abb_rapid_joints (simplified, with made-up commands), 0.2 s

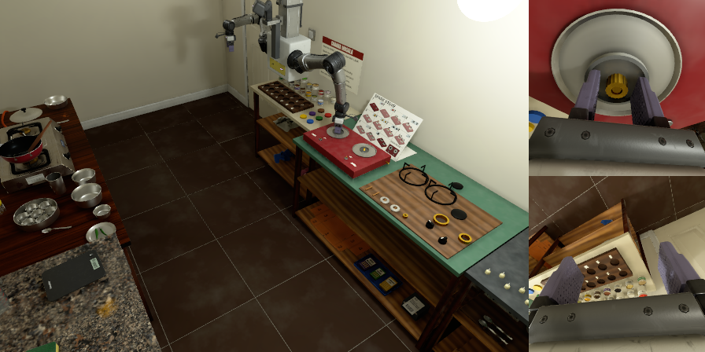R joints 69 124 -63 132 105 -89 28, 199 -530 1138, 0 0 -100, -29 -96 0, 94. L joints -17 116 -93 122 -76 -20 -68, -29 582 880, 0 0 -100, 78 63 0, 40. Torso joints 372. Base. Camera 1451 2110 2165, -39 -67 -63, -86 51 -1
T_ROB_R: MoveAbsJ [68.6,123.7,-63.1,132.0,104.6,-88.5,27.7], v10, fine, tool0;
T_ROB_R: g_MoveTo 94.0;
T_ROB_L: MoveAbsJ [-17.0,116.2,-92.6,122.0,-75.6,-20.1,-67.8], v10, fine, tool0;
T_ROB_L: g_MoveTo 40.4;
Set_torso [372.1];
Set_base [0.0,0.0,0.0];

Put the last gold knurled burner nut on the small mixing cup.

T_ROB_L: MoveAbsJ [-16.5,117.1,-93.1,122.2,-77.6,-19.9,-65.9], v30, fine, tool0;
Set_base [0.0,0.1,0.0];
